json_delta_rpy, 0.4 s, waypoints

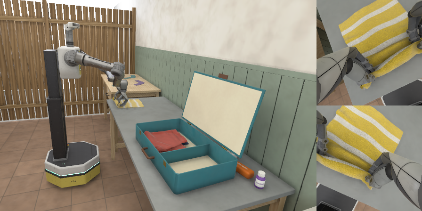R 491 -83 31, -61 11 -78, 79 -2 -62, 2, tips 18 47 131, 18 67 135, 5 63 134, -11 61 132. L 486 91 30, -56 -12 -82, -82 -4 57, 6, tips 15 -32 135, 25 -54 136, 7 -55 136, -12 -52 132. Base. Camera 185 -2140 685, 32 90 -30, 95 -32 5

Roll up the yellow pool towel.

{"right": {"position": {"x": 1.9, "y": -0.1, "z": 4.2}, "rotation": {"roll": -0.2, "pitch": 11.5, "yaw": -2.0}, "grip": 0.00, "thumb": {"thumb_x": 3.8, "thumb_y": 34.1, "thumb_z": -19.9}, "index": {"index_x": 3.2, "index_y": -26.8, "index_z": -10.8}, "middle": {"middle_x": 0.2, "middle_y": -9.5, "middle_z": -4.7}, "ring": {"ring_x": 0.0, "ring_y": 0.3, "ring_z": 0.0}}, "left": {"position": {"x": 2.0, "y": 0.0, "z": 3.6}, "rotation": {"roll": -0.9, "pitch": 13.8, "yaw": 2.4}, "grip": 0.00, "thumb": {"thumb_x": 7.5, "thumb_y": -50.5, "thumb_z": -25.8}, "index": {"index_x": -6.4, "index_y": 24.1, "index_z": -12.8}, "middle": {"middle_x": -1.9, "middle_y": 12.6, "middle_z": -8.8}, "ring": {"ring_x": 0.0, "ring_y": 0.1, "ring_z": -0.2}}, "base": {"forward": 0.1, "left": 0.0, "turn_left": 0.0}}
